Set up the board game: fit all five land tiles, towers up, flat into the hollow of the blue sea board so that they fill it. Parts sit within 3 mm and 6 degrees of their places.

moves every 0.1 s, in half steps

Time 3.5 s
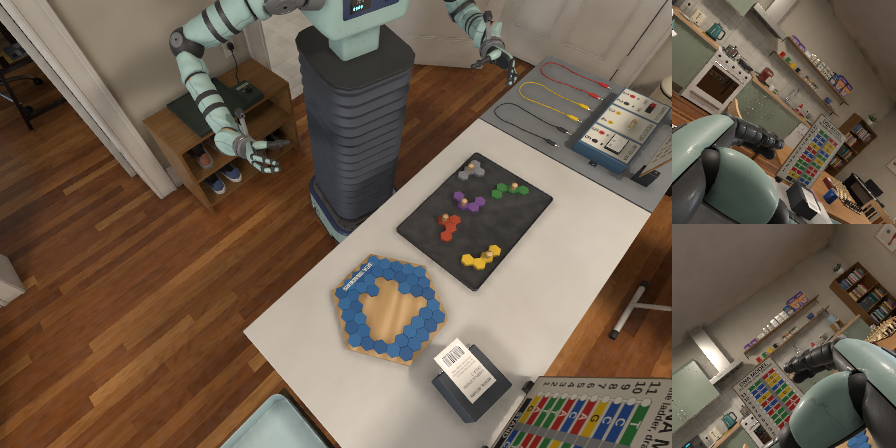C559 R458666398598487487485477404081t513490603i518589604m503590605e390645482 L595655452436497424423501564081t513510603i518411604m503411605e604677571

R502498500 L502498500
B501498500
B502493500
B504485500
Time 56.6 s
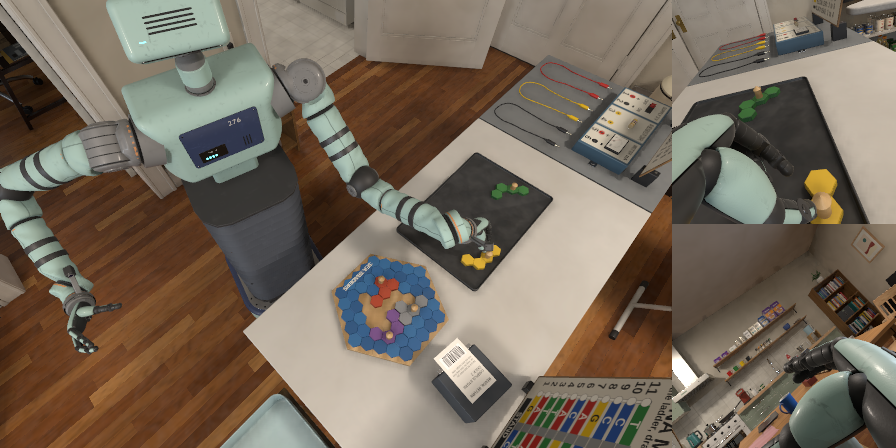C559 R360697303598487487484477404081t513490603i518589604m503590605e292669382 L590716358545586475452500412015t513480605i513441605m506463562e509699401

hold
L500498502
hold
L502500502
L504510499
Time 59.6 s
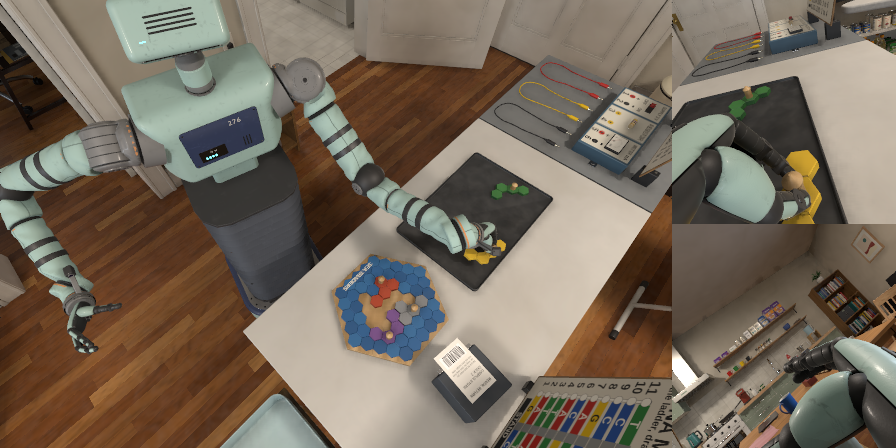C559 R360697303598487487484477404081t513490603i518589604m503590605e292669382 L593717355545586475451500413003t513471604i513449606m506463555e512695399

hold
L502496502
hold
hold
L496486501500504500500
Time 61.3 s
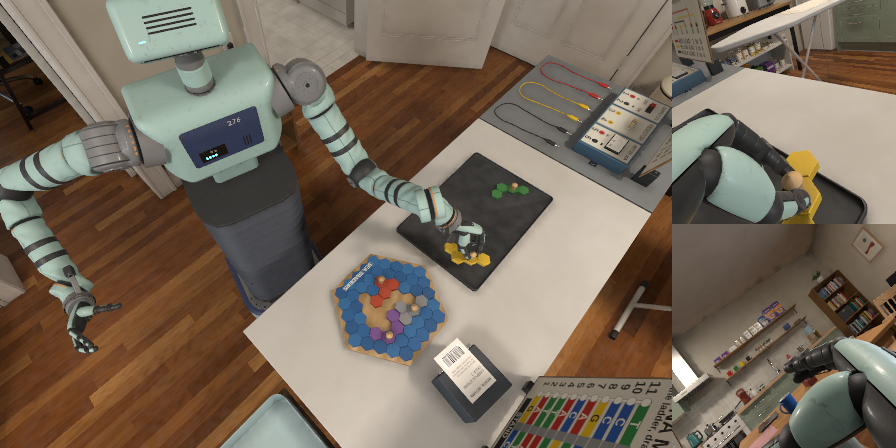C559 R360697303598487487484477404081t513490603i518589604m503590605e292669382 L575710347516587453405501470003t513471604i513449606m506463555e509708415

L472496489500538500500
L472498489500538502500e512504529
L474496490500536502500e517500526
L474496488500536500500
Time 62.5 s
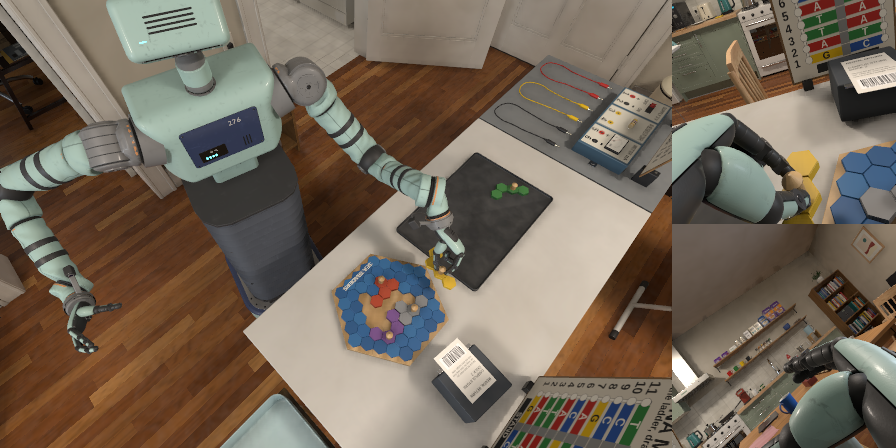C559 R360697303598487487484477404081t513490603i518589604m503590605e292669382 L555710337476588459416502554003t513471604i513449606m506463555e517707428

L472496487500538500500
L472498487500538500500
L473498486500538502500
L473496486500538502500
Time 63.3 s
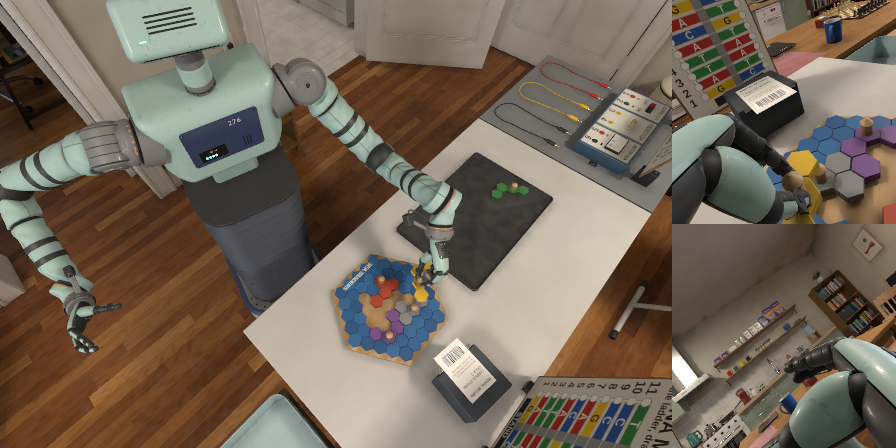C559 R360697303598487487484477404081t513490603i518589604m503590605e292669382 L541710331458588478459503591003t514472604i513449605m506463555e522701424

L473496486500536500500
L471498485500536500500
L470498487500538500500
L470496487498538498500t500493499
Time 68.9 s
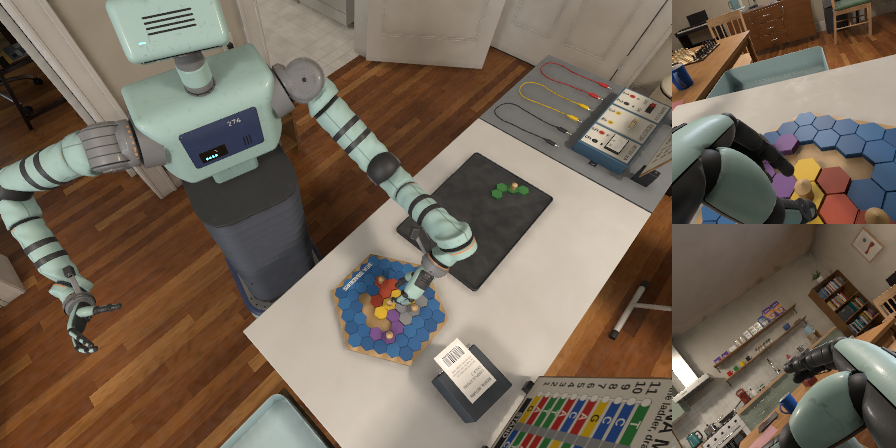C559 R359697303598487487484478404081t513490603i518589604m503590605e292669382 L528714327457589515533500594015t513480605i513442606m505463563e524689404

L567482565501466506500
L571490567501464506500e521520568
L569494567501466506500e516518565
L567498566501466504500e514514565
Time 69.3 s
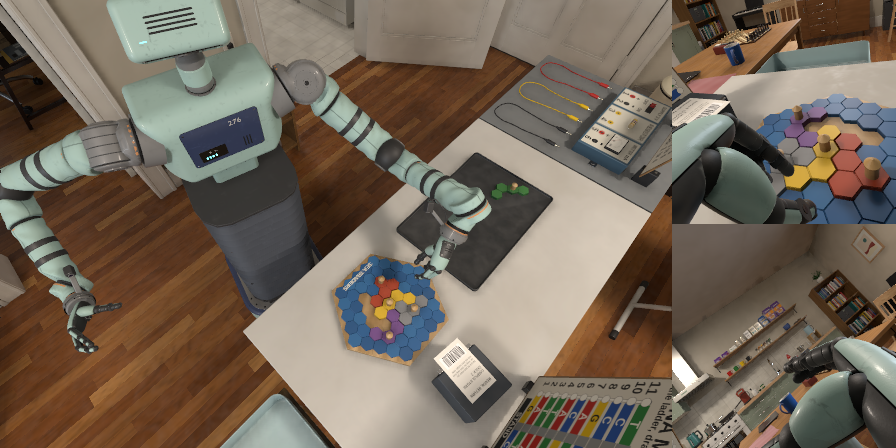C559 R360697303598487487484477404081t513490603i518589604m503590605e292669382 L543711341450587503507501600015t513480605i513442606m505463563e529693420

L567500566501464504500
L567498566501464506500
L567498566499466506500
L567498566499466504500
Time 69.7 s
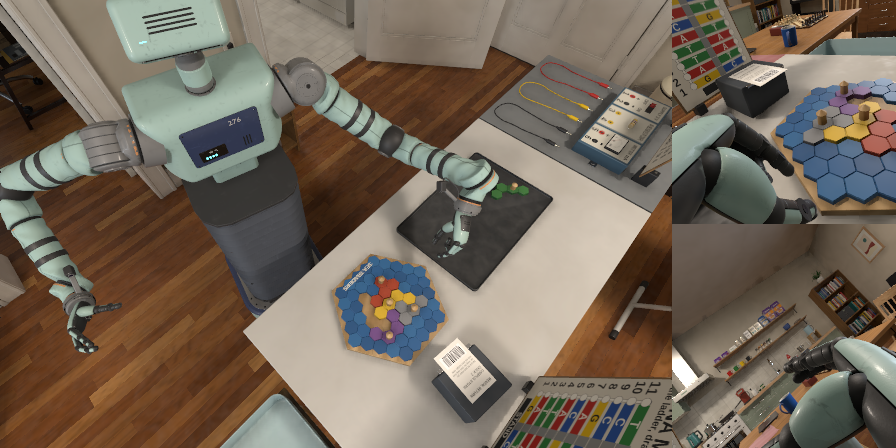C559 R360697303598487487484477404081t513490603i518589604m503590605e292669382 L558711355448585488479501598015t513480605i513442606m505463563e531695435

L567498566499464504500e501506549
L565498566499466504500e498506545
L563498566499466504500e498502543
L565498564497464503500
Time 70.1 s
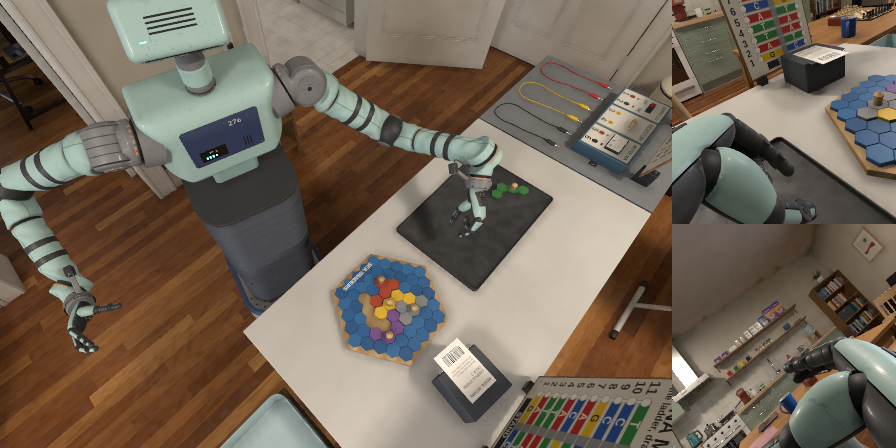C559 R360697303598487487484477404081t513490603i518589604m503590605e292669382 L573711369451583474453500589015t513480605i513442606m505463563e531696446

L565500564497464503500
L565500566499466504500
L563498566497466503500
L563500566497464503500
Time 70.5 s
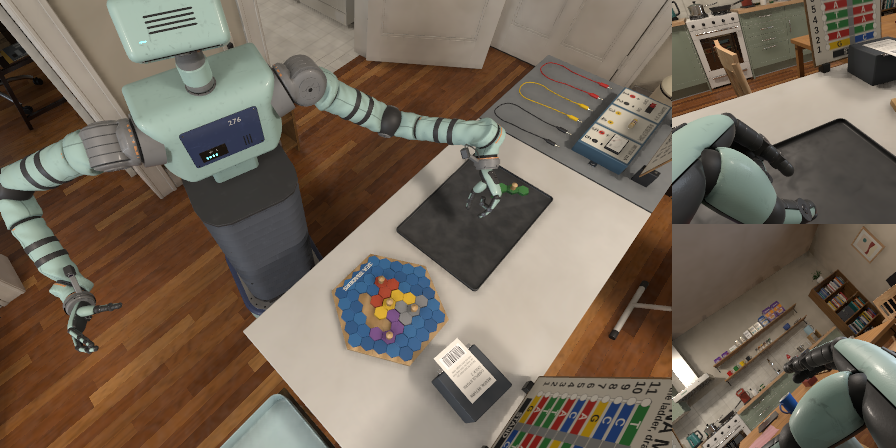C559 R360697303598487487484477404081t513490603i518589604m503590605e292669382 L588712383457580459431500573015t513480605i513442606m505463563e530695454

L563498566498464502500
L563498566498464502500e498498518
L563498566496464501500
L563498564496464501500
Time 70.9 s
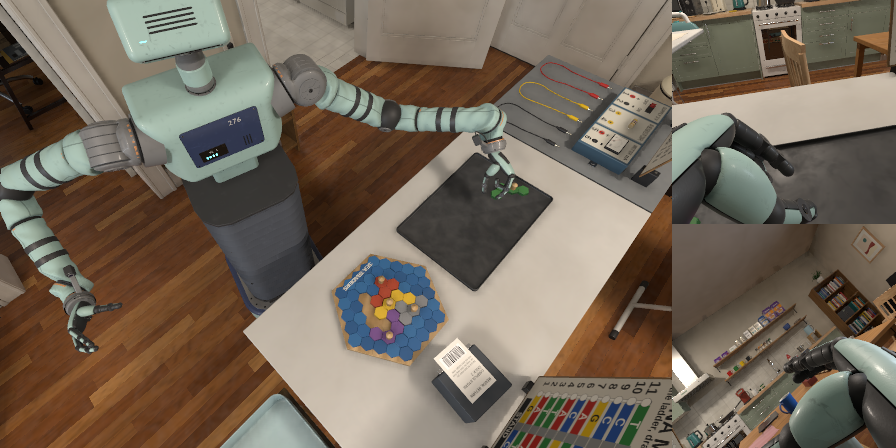C559 R360697303598487487484477404081t513490603i518589604m503590605e292669382 L602712398468578446414500551015t513480605i513442606m505463563e530694459

L563498564496464501500
L563498564496464501500
L562498561498464502500
L557500558498466500500
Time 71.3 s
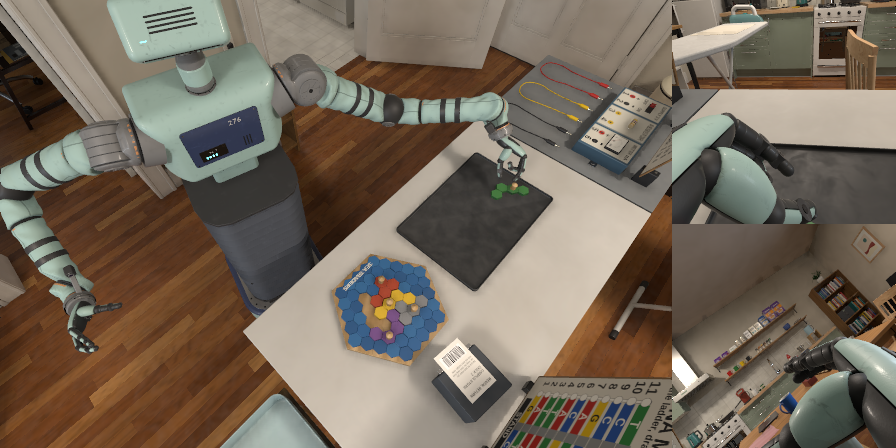C559 R360697303598487487484477404081t513490603i518589604m503590605e292669382 L617712412483576437403500526015t513480605i513442606m505463563e532690462

L548508550496472499500
L539520538498478500500
L525528524500484500500
L512528511
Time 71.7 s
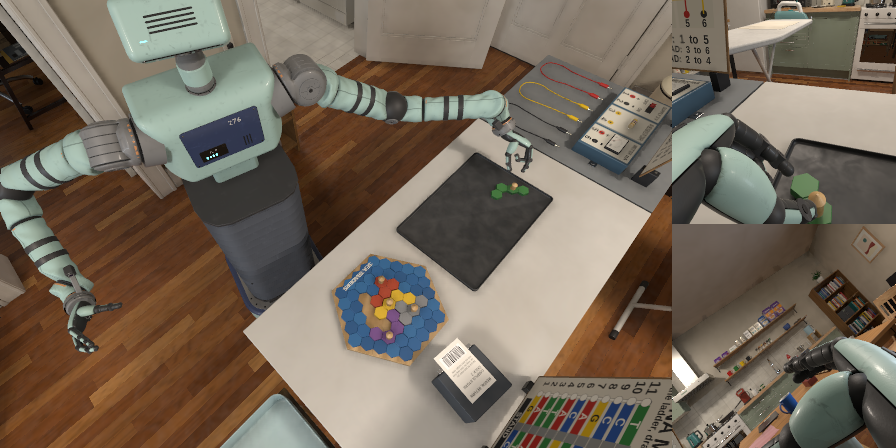C559 R360697303598487487484477404081t513490603i518589604m503590605e292669382 L626716421494574433400500509015t513480605i513442606m505463563e533688461

L503520505500496498500
L500508502
hold
hold
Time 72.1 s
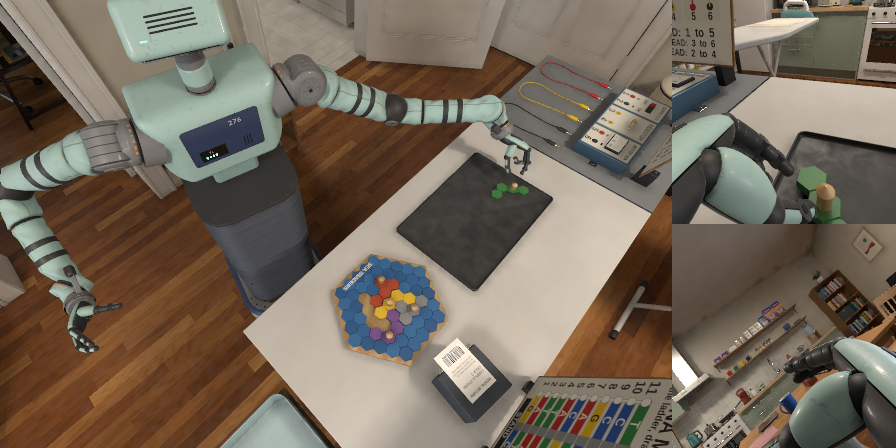C559 R360697303598487487484477404081t513490603i518589604m503590605e292669382 L627719421496574433400501507015t513480605i513442606m505463563e533689460

L498496500
L499502496
L497512485
L497518477500500502500
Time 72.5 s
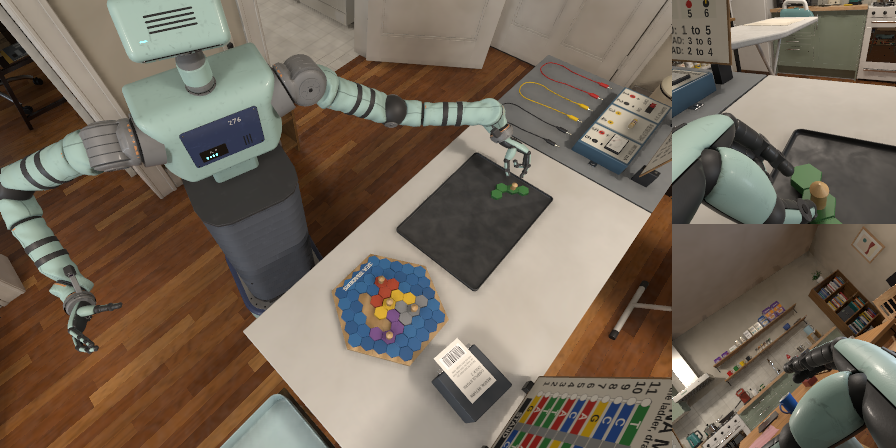C559 R360697303598487487484477404081t513490603i518589604m503590605e292669382 L627721420496574433400501507015t513480605i513442606m505463563e533690459

L498524473
L497522477
L496516483
L496508489
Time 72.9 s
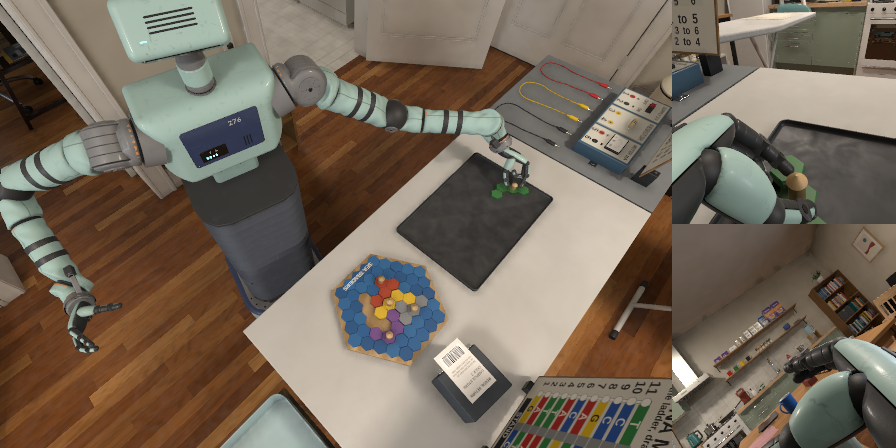C559 R360697303598487487484477404081t513490603i518589604m503590605e292669382 L626726414495574433400500508015t513480605i513442606m505463563e533691455

L498502498
hold
hold
Lt500493500i500506500
hold
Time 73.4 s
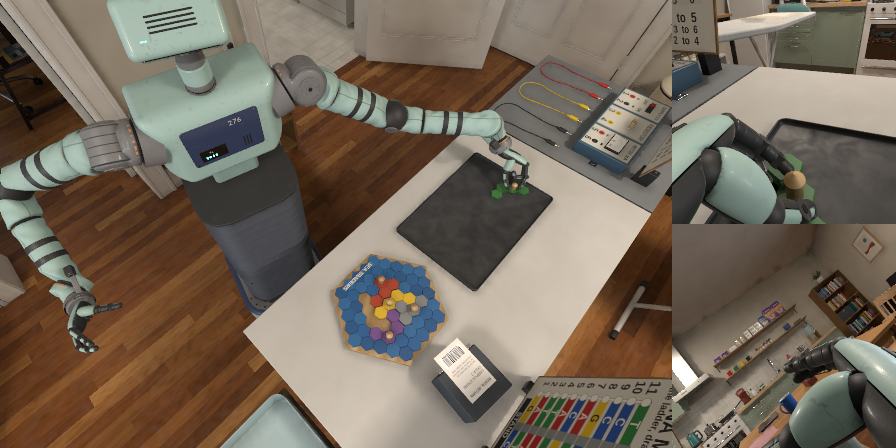C559 R360697303598487487484477404081t513490603i518589604m503590605e292669382 L626727414495574433400500507013t513479605i513443606m505463563e533691455

Li500506500
Lt499494500i500507500
Lt499495500i500506500
Lt500498499i500503499
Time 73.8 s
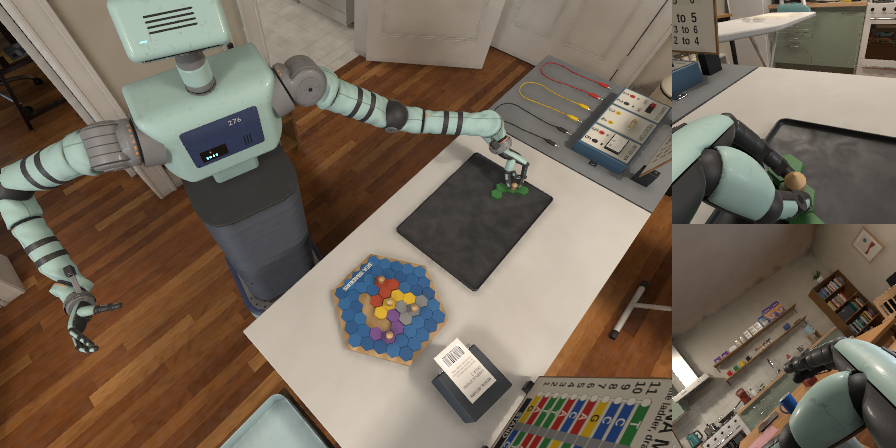C559 R360697303598487487484477404081t513490603i518589604m503590605e292669382 L626727414495574433400500507004t513473605i513448606m505463563e533691455

L498496500t501495498i501506498m500500499
Lt501492497i502509497m500500497
L498494502
L500488502m500500497
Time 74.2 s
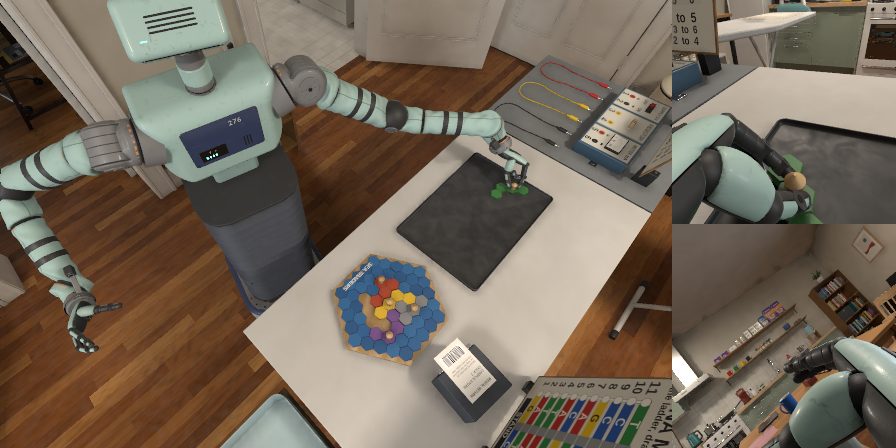C559 R360697303598487487484477404081t513490603i518589604m503590605e292669382 L626726414495574433400500507003t513472604i514450606m505463560e533691455

L500480502m500500497
L498472502
L498466502
L500464502m500500497
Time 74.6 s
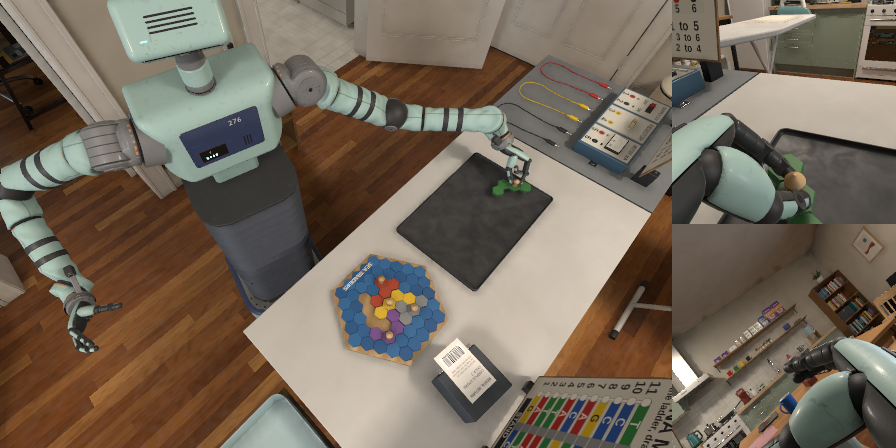C559 R360697303598487487484477404081t513490603i518589604m503590605e292669382 L626721414495574433400500507003t513472604i514450606m505463558e533690457

L500468502500502500500
L498474502
L498484500
hold
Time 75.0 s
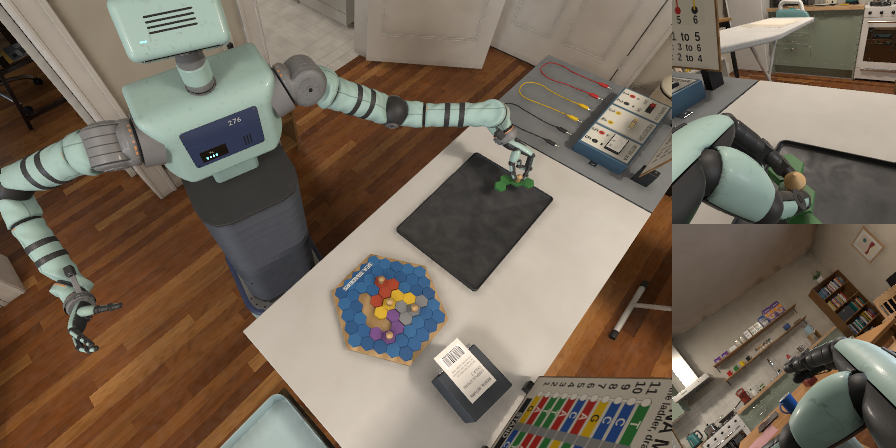C559 R360697303598487487484477404081t513490603i518589604m503590605e292669382 L626717414494575434400500508003t513472604i514450606m505463555e534689458

hold
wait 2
L498496502
L496494501
hold
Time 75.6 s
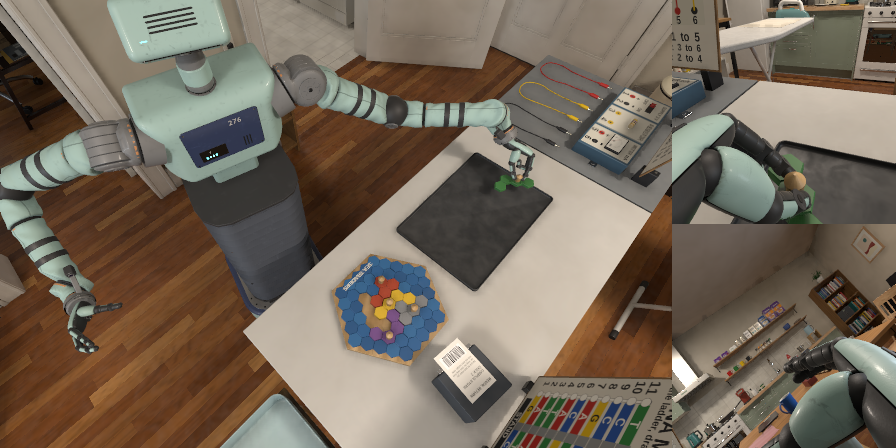C559 R360697303598487487484477404081t513490603i518589604m503590605e292669382 L626716414494574433400500508003t513472604i514450606m505463555e534689458

hold
hold
L489494495500492500500
L478490489500484500500
L467490484500478500500e466540515
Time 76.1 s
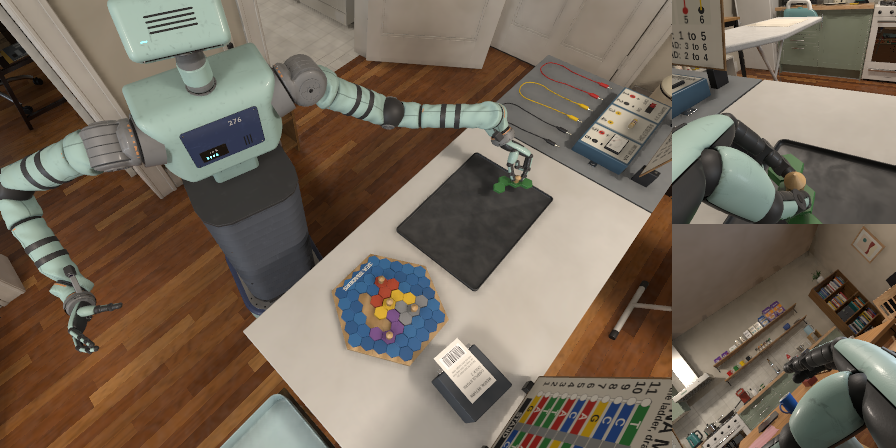C559 R360697303598487487484477404081t513490603i518589604m503590605e292669382 L624716412498575433400500502003t513472604i514450606m505463555e531693460

L458492478500474500500t502493498m500499499
L453494473498470500500
L449496470498466500500
L447496470498464502500
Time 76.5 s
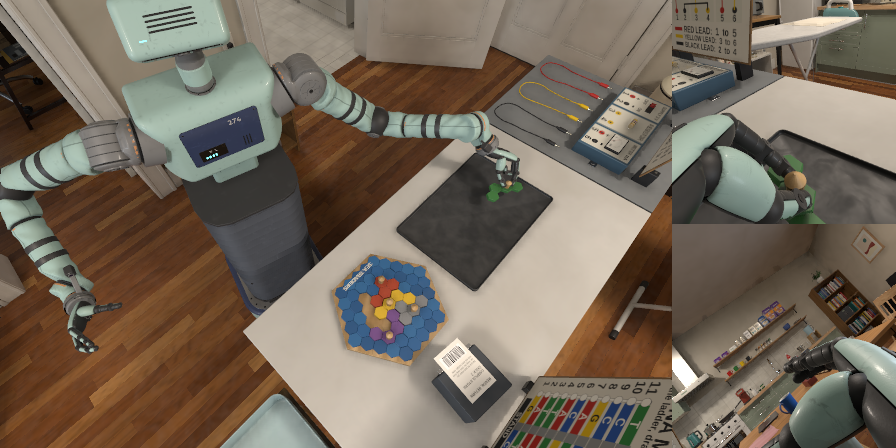C559 R360697303598487487484477404081t513490603i518589604m503590605e292669382 L616715407512575434402500482003t514472604i514450606m505462554e521703460

L447498470500464502500
L447500470500464500500
L448502468500464500500
L452508469500466502500
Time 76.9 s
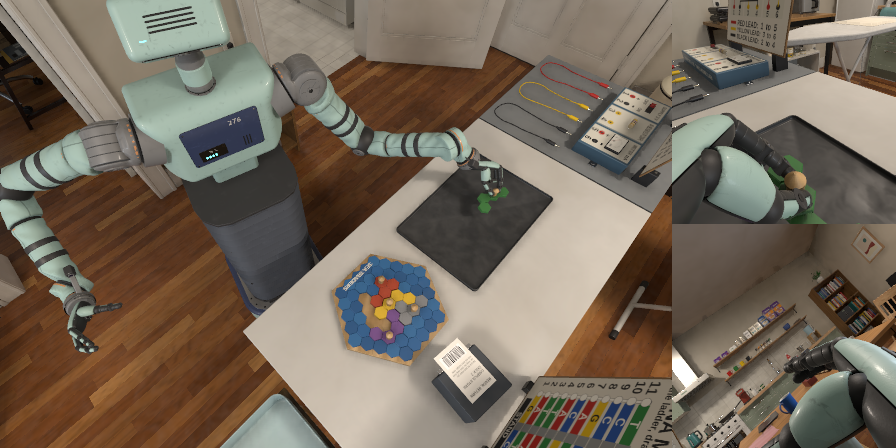C559 R360697303598487487484477404081t513490603i518589604m503590605e292669382 L605715401530574440410500455003t514472604i514450606m505462554e510713450

L455514471500468502500
L459518474500470500500
L466524478500476500500
L477532484502486500500
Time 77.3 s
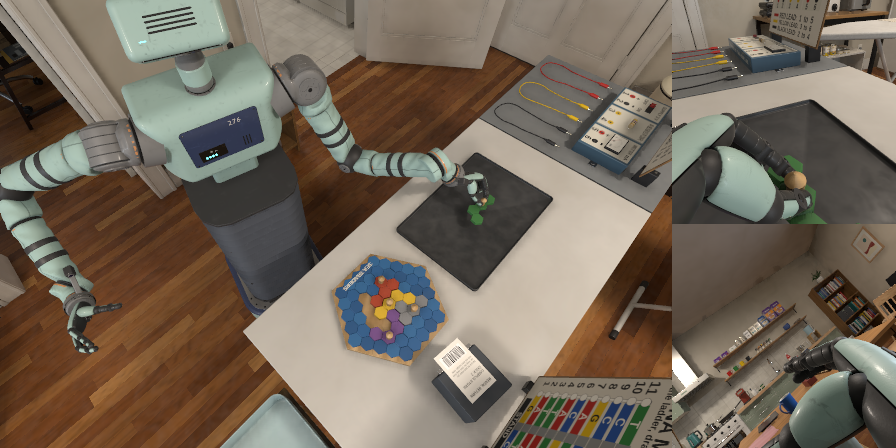C559 R360697303598487487484478404081t513490603i518589604m503590605e292669382 L595720394544574449425499434003t514472604i514450606m505462554e501718438

L489536493502492500500
L496530499
L500522502
hold
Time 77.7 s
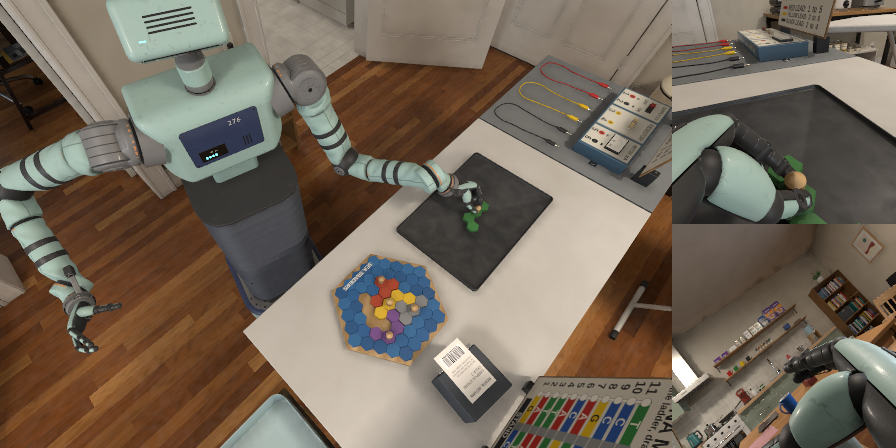C559 R360697303598487487484477404081t513490603i518589604m503590605e292669382 L594726393546574451427500431003t514472604i514450606m505462554e498719437

hold
L500498502
hold
hold
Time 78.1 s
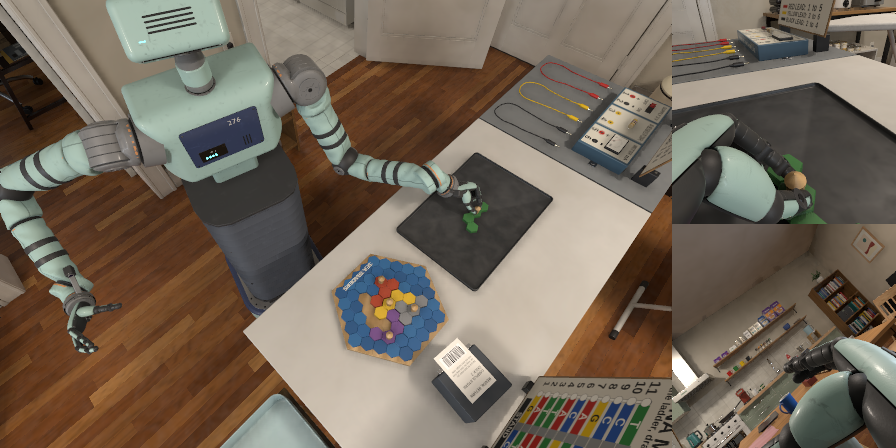C559 R360697303598487487484477404081t513490603i518589604m503590605e292669382 L594727393546574451427500431003t514472604i514450606m505462554e497719437

hold
L502498502
hold
L502498502
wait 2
Lt500496499i500504499
Lt499500500i500501500
Lt500501500i500499500
Lt500502500i500498500
Lt500502500i500498500
Lt500503500i500497500
Lt500506500i500493500m500500502
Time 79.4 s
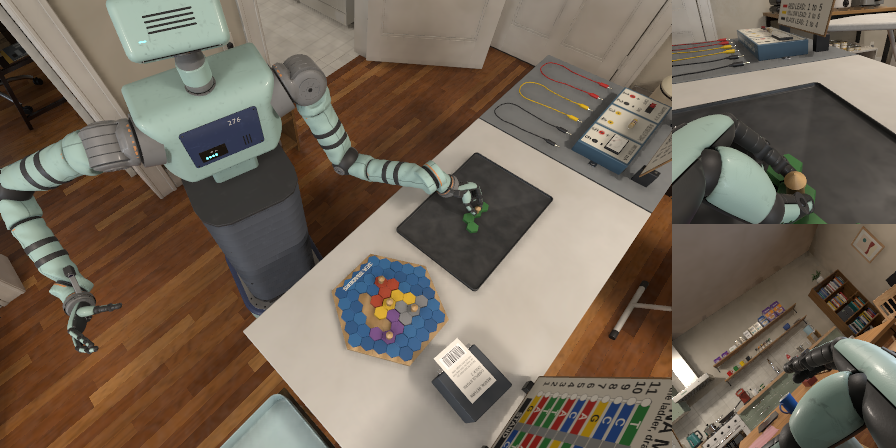C559 R360697303598487487484477404081t513490603i518589604m503590605e292669382 L594727393546574451427500431009t514476605i514447606m505462554e498719437

Lm500501505
Lt499503500i499496500m500501505
Lm500500505
Lm500501503
Lm500500503
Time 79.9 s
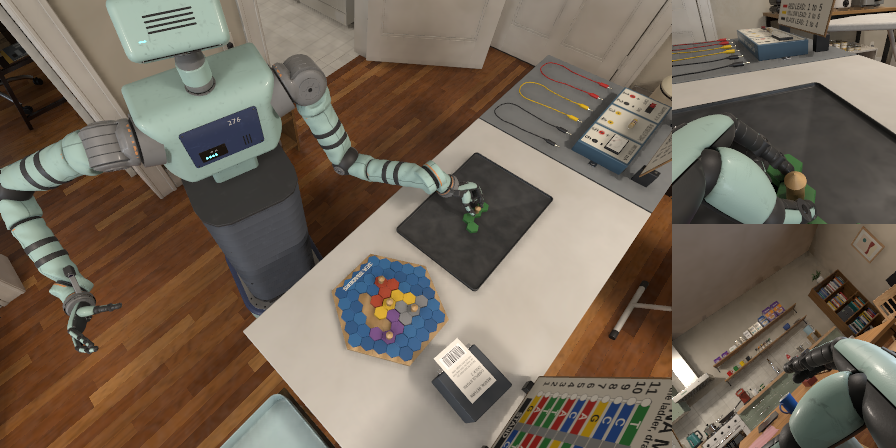C559 R360697303598487487484477404081t513490603i518589604m503590605e292669382 L594727393546574451427500431015t513480605i513441606m505464561e498719437

hold
hold
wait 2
L502496502500508502500e508500518
L501496504500518502500
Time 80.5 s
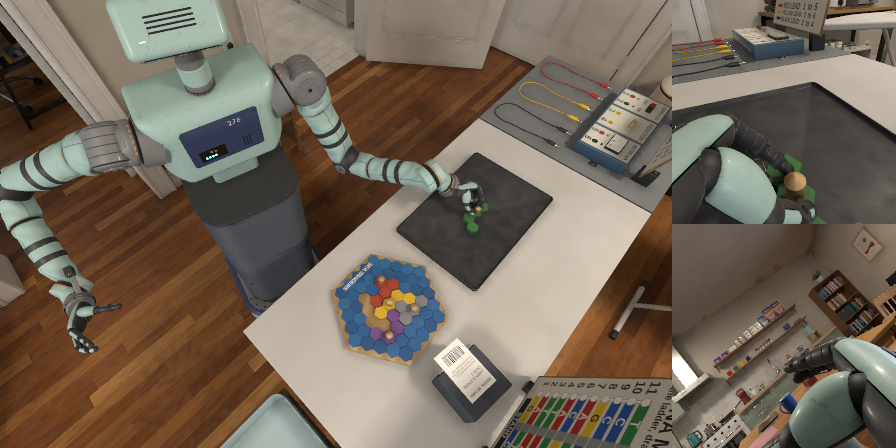C559 R360697303598487487484478404081t513490603i518589604m503590605e292669382 L594727393543574449424499435015t513480605i513441606m505463562e499719439

L501496506500526500500
L503494507502532500500
L503494507502534502500
L502492509502536502500
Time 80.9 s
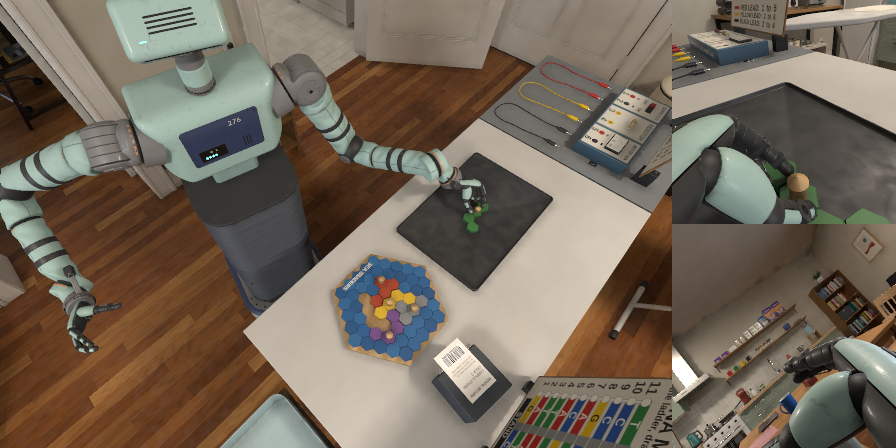C559 R360697303598487487484477404081t513490603i518589604m503590605e292669382 L594726394529576441411499455015t513480605i513441606m505463562e502718449

L502490509502536500500
L502490509500536500500e529474560
L502490509500536500500e532470559
L504492509502536500500e534466551
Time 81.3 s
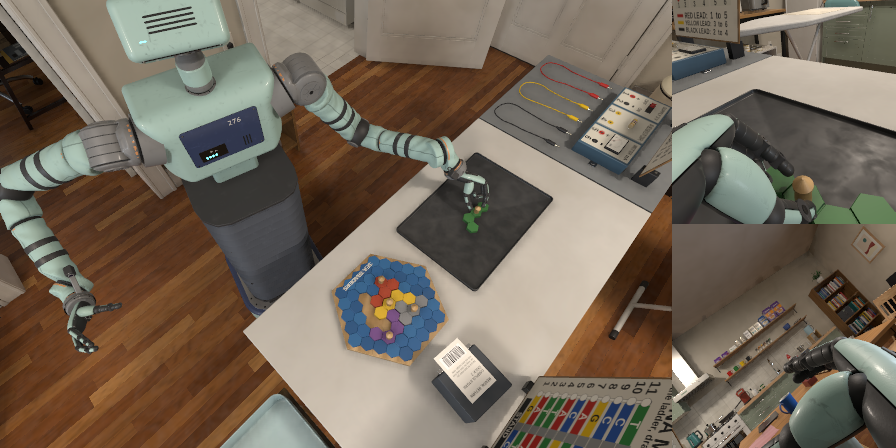C559 R360697303598487487484477404081t513490603i518589604m503590605e292669382 L594725395512576437402500481015t513480605i513441606m505463562e508712461

L506492508502534500500
L507492506502534500500
L505494503502536500500
L505494503502536500500
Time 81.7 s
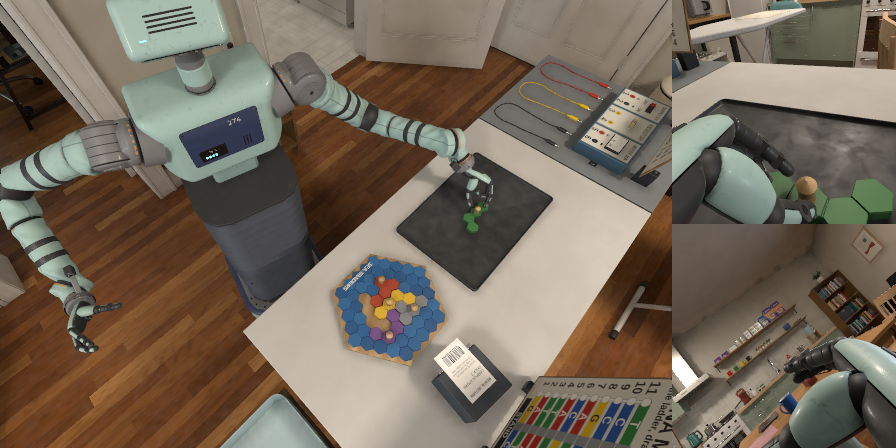C559 R360697303598487487484477404081t513490603i518589604m503590605e292669382 L595724396495578437400500507015t513480605i513441606m505463562e515705470

L508494502502536500500
L506496499502536500500
L506496499502534500500
L506494499500534500500
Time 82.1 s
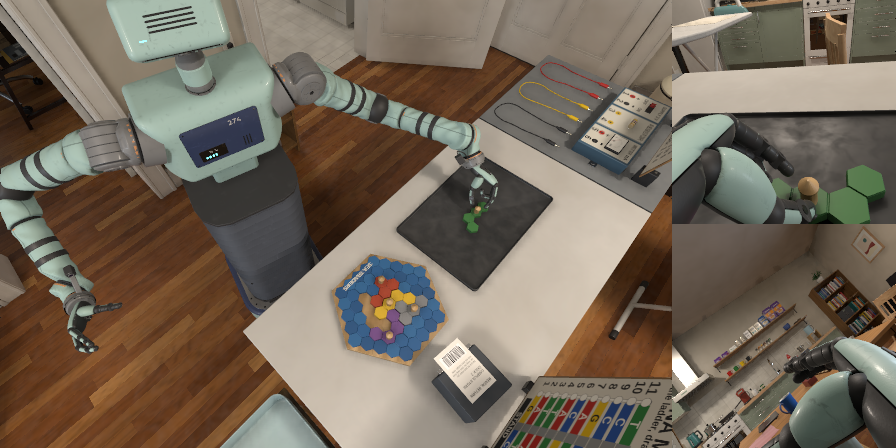C559 R360697303598487487484477404081t513490603i518589604m503590605e292669382 L596724396479579442406499534015t513480605i513441606m505463562e522697471

L504496499500534500500
L504496499502534498500
L505496497502536498500
L503496497502536498500
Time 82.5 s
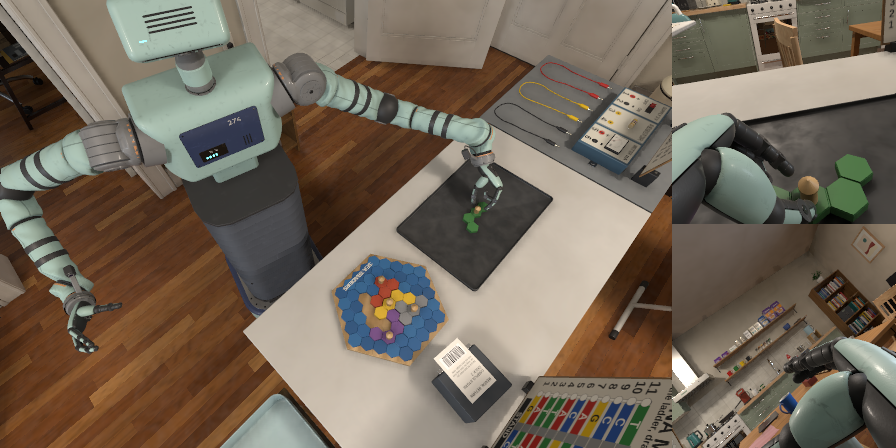C559 R360697303598487487484477404081t513490603i518589604m503590605e292669382 L596724395464579451419500558015t513480605i513441606m505463562e528693466

L505494497502534498500
L505496497502534498500
L503496497500532498500
L501496496500528498500
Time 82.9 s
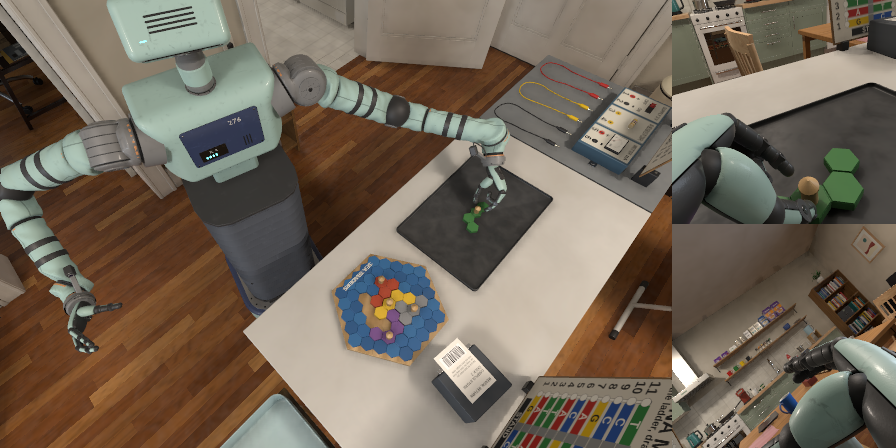C559 R360697303598487487484477404081t513490603i518589604m503590605e292669382 L597724394454580462436500577015t513480605i513441606m505463562e535688456

L500496498502522498500
L500494500502516498500
hold
L498496502500502500500
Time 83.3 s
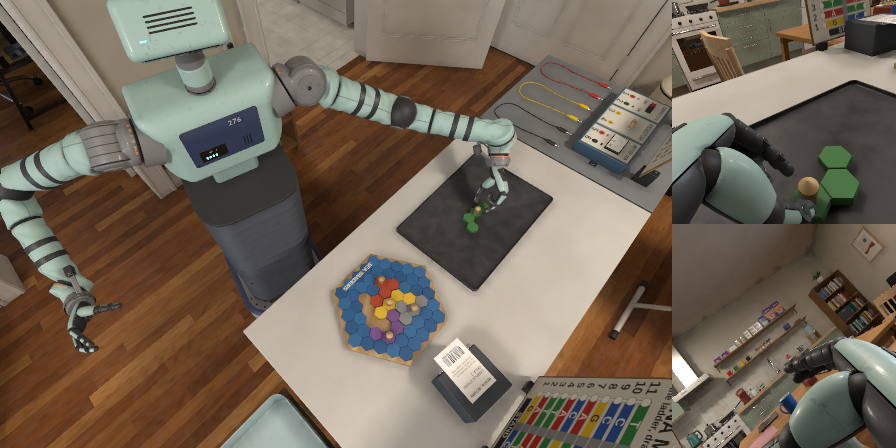C559 R360697303598487487484477404081t513490603i518589604m503590605e292669382 L597723394451581467444500583015t513480605i513441606m505463562e538684451

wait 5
L498496500
hold
hold
hold
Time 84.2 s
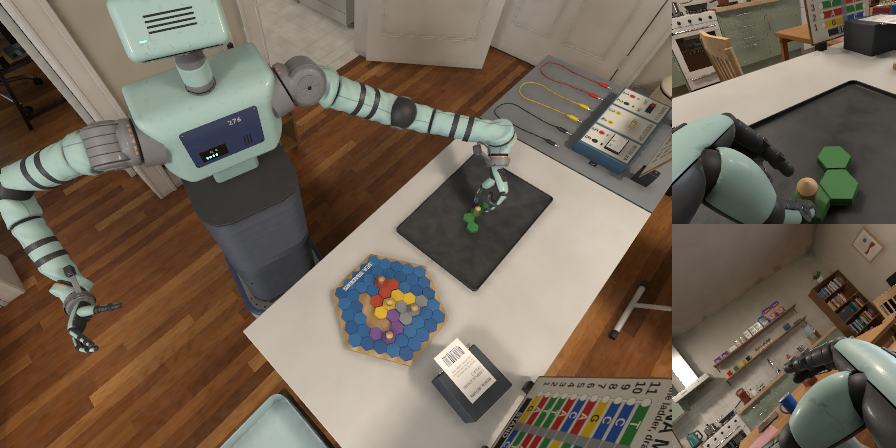C559 R360697303598487487484477404081t513490603i518589604m503590605e292669382 L597724394451581467444500583015t513480605i513441606m505463562e538684450

L494504501
L488510497500502498500
L488510497
L492508498
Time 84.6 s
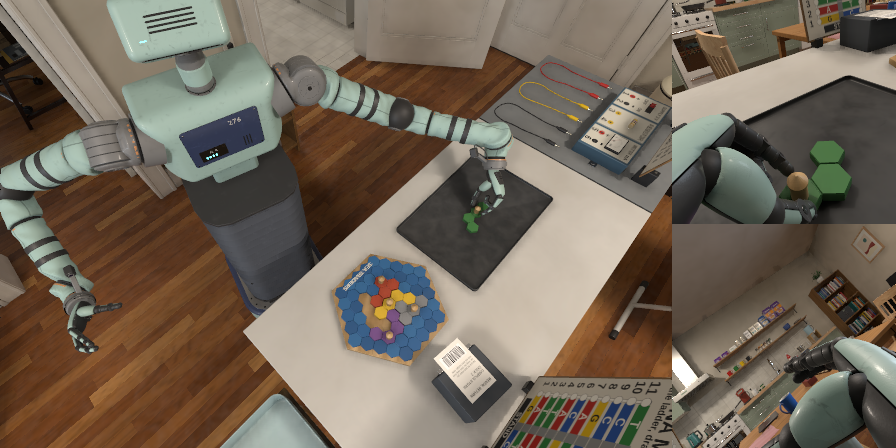C559 R360697303598487487484477404081t513490603i518589604m503590605e292669382 L595726393452581468445500583015t513480605i513441606m505463562e537686451

L496502499
hold
hold
L498496502t500494500i500508500
hold
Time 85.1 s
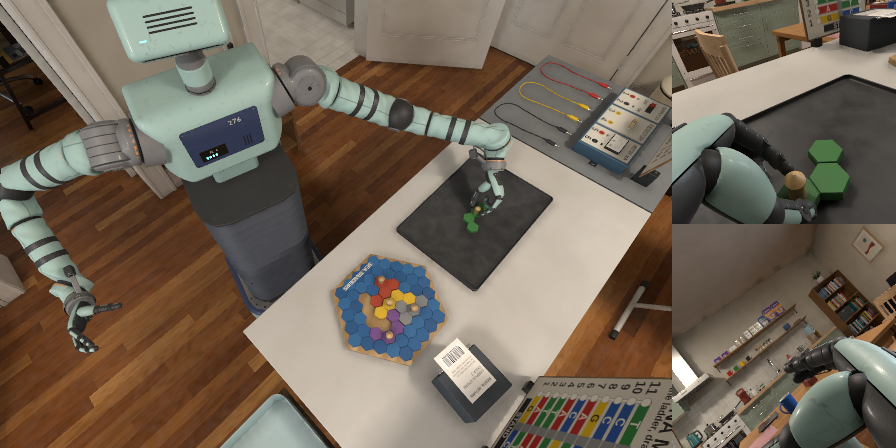C559 R360697303598487487484477404081t513490603i518589604m503590605e292669382 L595726393452581468445500583015t513480605i513441606m505463562e537686451

Lt500494500i500508499
Lt500495499i501509499
Lt500495500
Lt500497499i501503499
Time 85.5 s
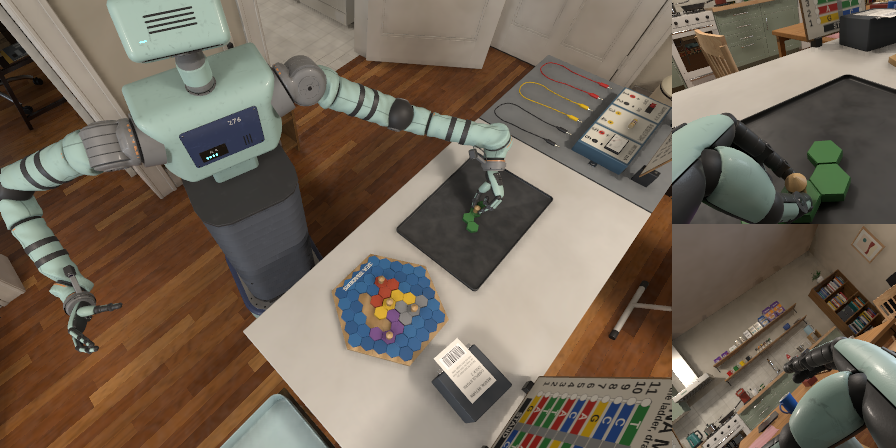C559 R360697303598487487484477404081t513490603i518589604m503590605e292669382 L595726393452581468445500583005t513474605i513451606m505463562e537686451

Lt500493498i501507497m500500498
Lt500492497m500500497
L500494502t500491498i501509498
L500488502t501491498i501508498m500500497
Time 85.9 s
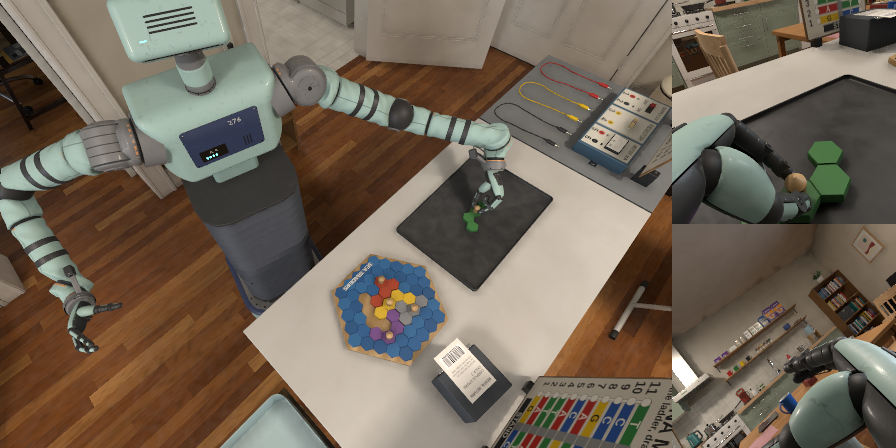C559 R360697303598487487484477404081t513490603i518589604m503590605e292669382 L595726393451581468445500583004t512473604i513451606m505463560e537686451

L498480500t501492498
L498474502
L500468502m500500497
L500464502
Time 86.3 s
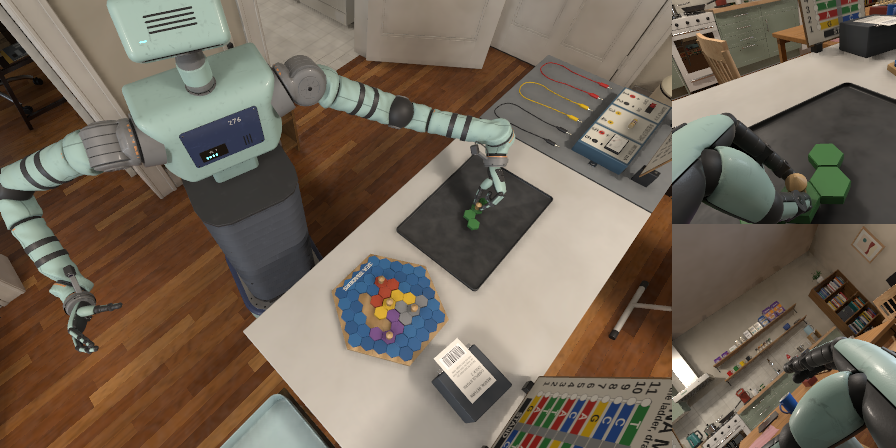C559 R360697303598487487484477404081t513490603i518589604m503590605e292669382 L595721393452581468445500583004t513473605i513451606m505463557e537685453

L498468502
L498476502
L500484502
Lm500500499
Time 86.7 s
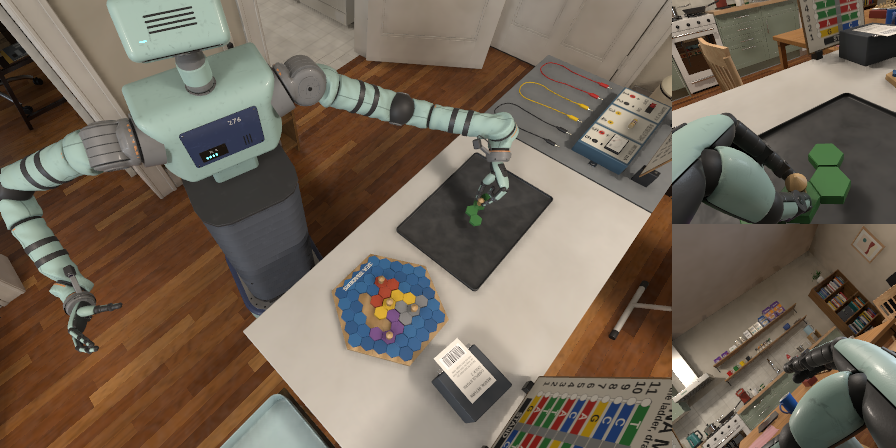C559 R360697303598487487484477404081t513490603i518589604m503590605e292669382 L595717393452581468445500583004t513473605i513451606m505463556e537684455

hold
hold
L491482496500498502500
L480470487500494500500
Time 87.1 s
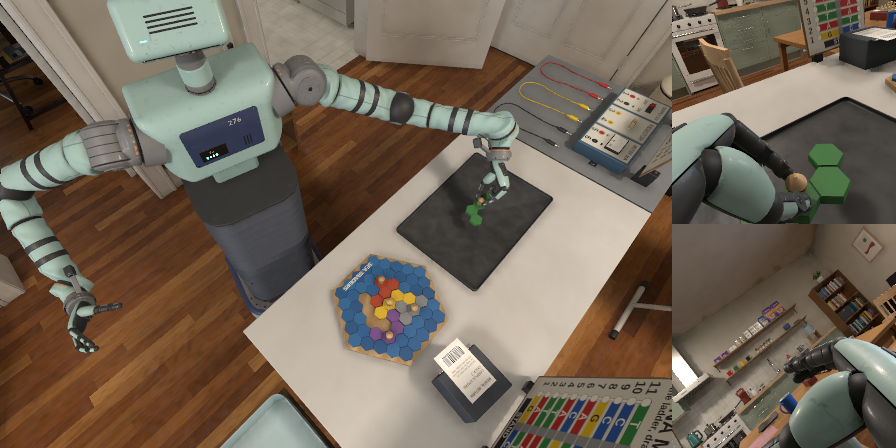C559 R360697303598487487484477404081t513490603i518589604m503590605e292669382 L594714392452581467443500582004t513473605i513451606m505463555e537684455

L465470474500486500500
L448476459498480502500
L431484450498476502500e467536538
L421488441498472500500e467536529
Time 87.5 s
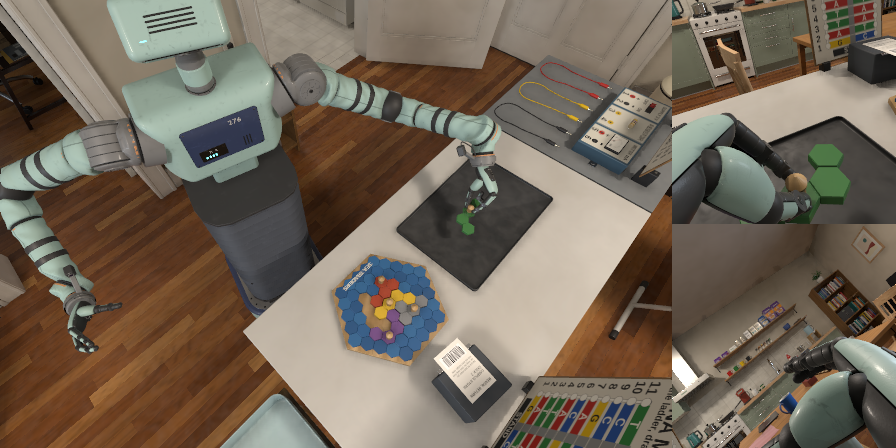C559 R360697303598487487484477404081t513490603i518589604m503590605e292669382 L582711382458581460431500572004t513473605i513451606m505463555e532689464

L420492439498470500500e471530520
L418496436498470502500e476530507
L418496436496472501500e477532493
L420496439496472501500e477536476
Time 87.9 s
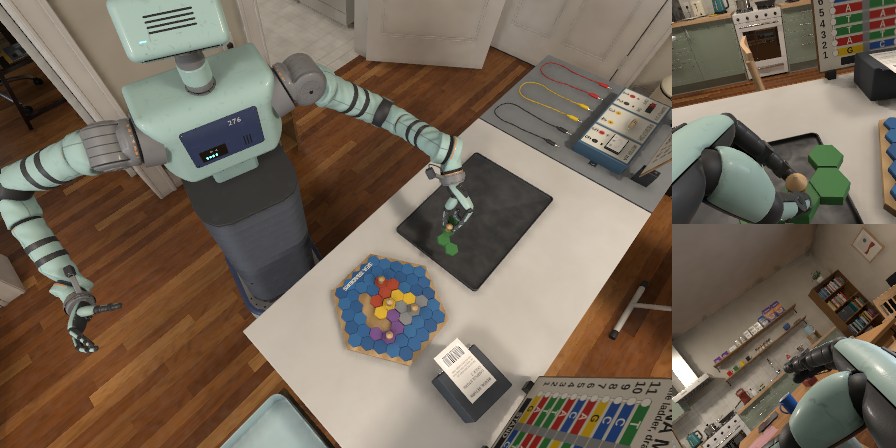C559 R360697303598487487484477404081t513490603i518589604m503590605e292669382 L564710367468581450416501554004t513473605i513451606m505463555e526696465

L420496439498470502500e474542459
L420498437498470502500e470546444
L420496437498470502500e465548430
L420496439498470500500
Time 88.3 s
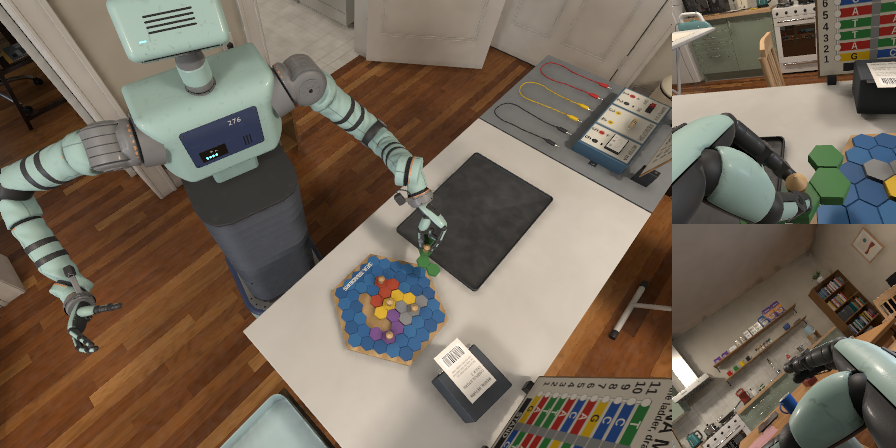C559 R360697303598487487484477404081t513490603i518589604m503590605e292669382 L547710352480580443406501533004t513473605i513451606m505463555e520706453

L420496437498470500500
L420496437498470500500
L420498437498470500500
L420498437500470500500e426520403
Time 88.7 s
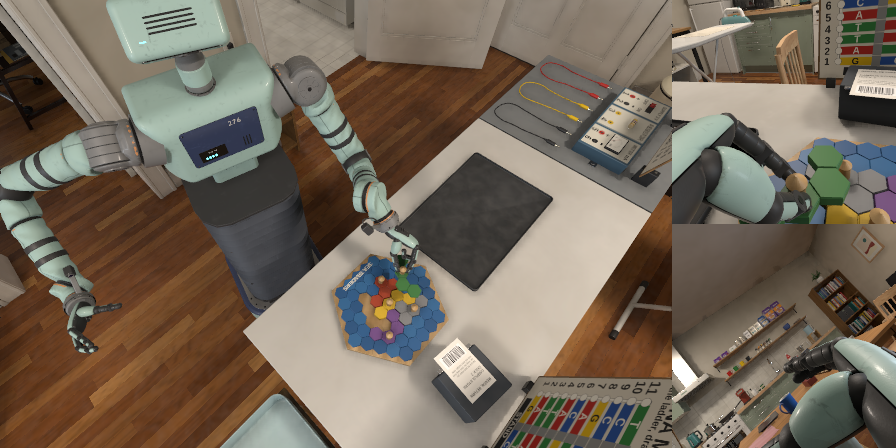C559 R360697303598487487484477404081t513490603i518589604m503590605e292669382 L530710337495579439401501510004t513473605i513451606m505463555e506715432

L418496438500470500500e429508408
L420498439498472500500e441496415
L428504445498474500500e449490429
L441512454500478500500t502492498e449490443
